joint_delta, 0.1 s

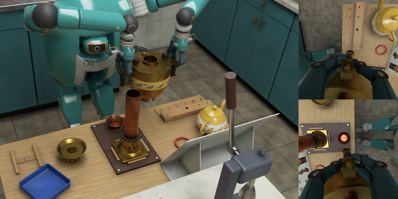R joints 133 39 -91 103 122 -77 -94, 368 31 294, -11 0 -99, -99 0 11, 10, tips 0 -14 145, 12 15 147, -12 11 146. L joints 132 90 -103 122 -64 85 53, 372 271 291, -12 -1 -99, 99 -1 -12, 10, tips 0 14 145, 12 -12 146, -12 -14 146. Torso joints 438. Base. Camera 1564 -532 1163, -69 40 -60, 45 89 7

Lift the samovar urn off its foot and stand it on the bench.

R463470470523455560532490t500525487i500476488m500482491 L466508444537442427507490t500476488i500518492m500519491 T502 B500500500
